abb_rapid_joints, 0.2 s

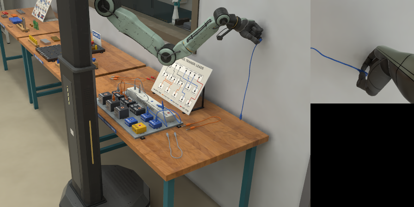R joints 48 48 88 31 -77 -90, 680 -523 501, 47 -69 -55, 84 54 4, 0, tips 22 43 128, 25 67 131, 8 54 76, -14 52 67. Torso joints 696. Base. Camera -783 -1843 1078, 48 76 -44, 85 -53 1
MoveAbsJ [48.2,48.1,88.4,31.5,-77.4,-89.6], vmax, fine, tool0;
g_MoveTo 0.0;
Set_thumb [22.5,42.6,127.9];
Set_index [24.7,67.4,130.7];
Set_middle [8.1,53.6,75.9];
Set_ring [-13.5,51.6,67.5];
Set_torso [695.9];
Set_base [0.0,0.0,0.0];

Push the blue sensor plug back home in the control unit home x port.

g_MoveTo 0.4;
Set_thumb [24.5,53.5,123.0];
Set_index [26.5,57.9,125.3];
Set_middle [8.1,53.6,76.3];
Set_ring [-13.5,51.0,67.3];
Set_base [0.2,0.0,0.0];
